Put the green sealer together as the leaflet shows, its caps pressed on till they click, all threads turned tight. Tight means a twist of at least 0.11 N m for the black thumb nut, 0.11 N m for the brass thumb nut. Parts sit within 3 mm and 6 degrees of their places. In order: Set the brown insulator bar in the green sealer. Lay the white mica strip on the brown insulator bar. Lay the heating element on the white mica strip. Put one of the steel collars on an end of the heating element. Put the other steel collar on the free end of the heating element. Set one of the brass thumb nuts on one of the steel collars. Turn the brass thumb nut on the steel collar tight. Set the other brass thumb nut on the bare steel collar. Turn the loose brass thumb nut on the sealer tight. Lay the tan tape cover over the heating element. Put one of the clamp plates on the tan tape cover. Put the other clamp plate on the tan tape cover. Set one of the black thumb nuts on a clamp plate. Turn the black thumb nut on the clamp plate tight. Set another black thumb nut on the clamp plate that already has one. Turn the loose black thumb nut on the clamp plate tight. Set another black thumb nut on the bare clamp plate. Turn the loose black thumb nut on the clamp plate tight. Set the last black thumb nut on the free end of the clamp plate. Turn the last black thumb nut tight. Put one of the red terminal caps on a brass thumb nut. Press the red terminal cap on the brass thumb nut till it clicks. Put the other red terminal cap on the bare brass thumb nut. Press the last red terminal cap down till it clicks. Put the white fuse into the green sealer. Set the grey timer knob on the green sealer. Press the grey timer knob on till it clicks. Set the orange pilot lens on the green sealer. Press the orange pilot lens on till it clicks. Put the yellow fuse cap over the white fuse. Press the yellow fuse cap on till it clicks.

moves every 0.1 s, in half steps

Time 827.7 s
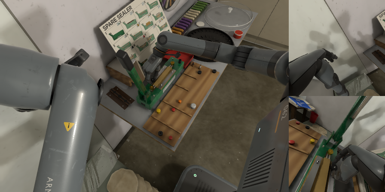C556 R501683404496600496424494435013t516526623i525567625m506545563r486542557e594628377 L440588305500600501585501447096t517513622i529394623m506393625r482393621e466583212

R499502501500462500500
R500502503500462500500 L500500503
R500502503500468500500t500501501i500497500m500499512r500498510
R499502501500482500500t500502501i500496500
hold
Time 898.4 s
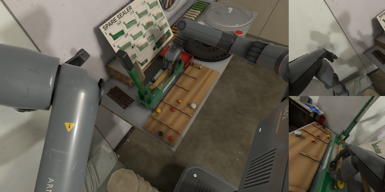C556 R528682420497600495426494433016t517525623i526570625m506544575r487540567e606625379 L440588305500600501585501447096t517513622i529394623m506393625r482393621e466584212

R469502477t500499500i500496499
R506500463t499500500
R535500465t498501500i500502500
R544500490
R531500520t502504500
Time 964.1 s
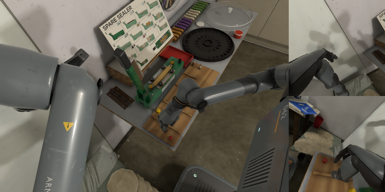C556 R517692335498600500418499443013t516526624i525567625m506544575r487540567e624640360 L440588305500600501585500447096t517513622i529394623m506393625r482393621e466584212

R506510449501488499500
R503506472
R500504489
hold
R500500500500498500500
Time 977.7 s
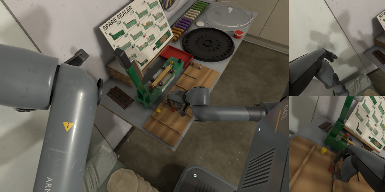C556 R527694365501600501438500578013t516525624i525567625m506543575r487540567e631650329 L439588305500600501585500447096t517513622i529394623m506393625r482393621e466584212

R503520500
R503520500
R500514500
R500510500t501504500i500496500
Rt501506500i500494500
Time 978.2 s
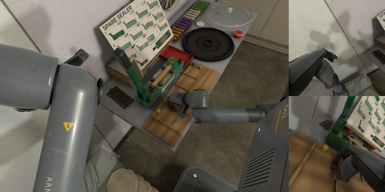C556 R528698365501600501437500578013t516526624i525566625m506543575r487540567e631650328 L440588305500600501585500447096t517513622i529394623m506393625r482393621e466584212

hold
Rt500506500i499493500
Rt500505500i499492499
Rt500505500i499491499
Rt500503499i499493498
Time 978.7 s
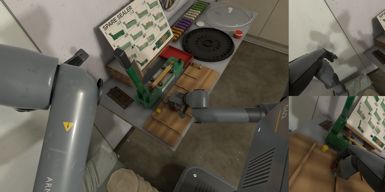C556 R528698365501600502437499578004t517532624i525562626m506543575r487540567e631650328 L439588305500600501585500447096t517513622i529394623m506393625r482393621e466584212

Rt501508497i499490496m500500498r500500498
Rt502512495i499486494m500500497r500500497
R501502499t502513496
R501494499i499486495m500500497r500500497
R501486501t503512497m500500497r500500497
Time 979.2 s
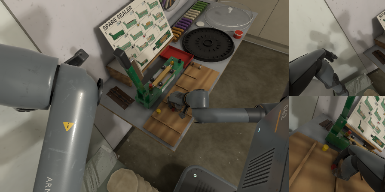C556 R528698365501600501437500578002t515533623i525560625m506544572r487540564e631650328 L439588305500600501585500447096t517513622i529394623m506393625r482393621e466584212

R501474516t503509498i499490497m500500497
R501466533t503505499i499494498m500500497r500500497
R502464558t504506498m500500497
R503466579499496499500m500500497r500501498
R503468588499494501500m500501498
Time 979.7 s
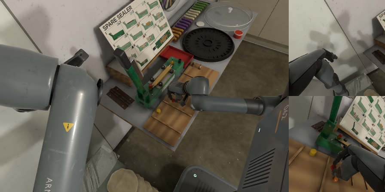C556 R529689377502600501437501577004t517532623i525560625m506544567r487541560e630649335 L440588305500600501585501447096t517513622i529394623m506393625r482393621e466584212

R504470589500492500500
R506470590500490500500t501508499i499492498
R506470590501488501500t501509498i499491497m500500499r500501499e500476559
R507472589501486501500t501508499i499492498
R504472589500484500500t502509498i499491497
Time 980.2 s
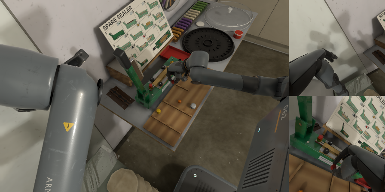C556 R530681401501600501429500570004t516532624i525560625m506544565r487542558e630644350 L439588305500600501585501447096t517513622i529394623m506393625r482393621e466584212

R504472589500482500500t502510497i499490496m500500499r500501499
R506474590501478501500t503511497i499488496
R506476588501478501500t503513496i499487496m500501498r500500499
R504478581500478500500r500500499
R504484566500480500500
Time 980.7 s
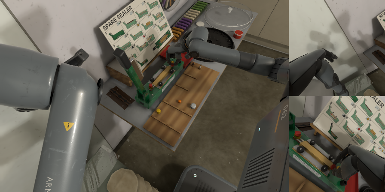C556 R531674426501600500416500555003t516533623i525560626m506545564r486543557e627634365 L440588305500600501585501447096t517513622i529394623m506393625r482393621e466584212

R504492549501484501500i499487495
R503496528
R500500511500496500500
Rt503510497i499489496
Rt503507498i500492497
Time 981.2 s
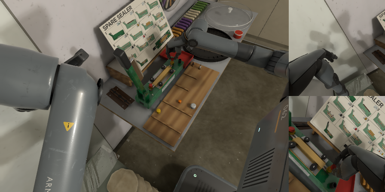C556 R532673433500600501412500547003t516533623i525560625m506545563r486543557e625631369 L440588305500600501585501447096t517513622i529394623m506393625r482393621e466584212

Rt503506499i500494498m500499501r500500501
Rm500499502r500499501
Rm500499503r500499502
hold
hold
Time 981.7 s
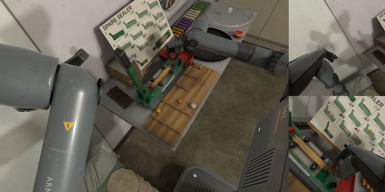C556 R532673433500600501412500548004t517532624i525560625m506544566r487542558e625631369 L440588305500600501585500447096t517513622i529394623m506393625r482393621e466584212

R501504501
R501508501
R500510500
R500514500
R500512500
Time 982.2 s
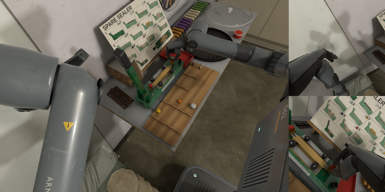C556 R532675433500600501412500548004t517532624i525560625m506544566r487542559e625631369 L440588305500600501585500447096t517513622i529394623m506393625r482393621e466584212

R500510500t501506499i500495499
Rt500502500i500498500
Rt500499500i500501500
Rt500498500
Rt500498500i500502500
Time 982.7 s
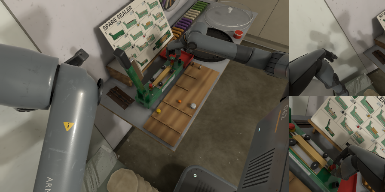C556 R532677433500600501412500548006t517530624i525562626m506544566r487542559e624632369 L440588305500600501585501447096t517513622i529394623m506393625r482393621e466584212

Rt500497500i500502500
Rt501495500i501505500m500500501r500500501
Rt500496499m500500505r500499504
Ri500504499m500500506r500499505
Rm500500506r500499505
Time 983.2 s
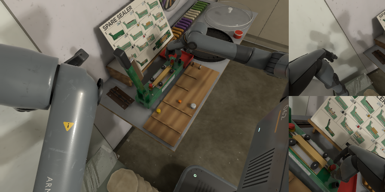C556 R532677433500600501412500548013t517525624i525567625m506544570r487541562e624632369 L440588305500600501585500447096t517513622i529394623m506393625r482393621e466584212

R501496499m500500504r500499504
R501484499
R506474500r500500502
R518480496i500499500m500500501
R530492490
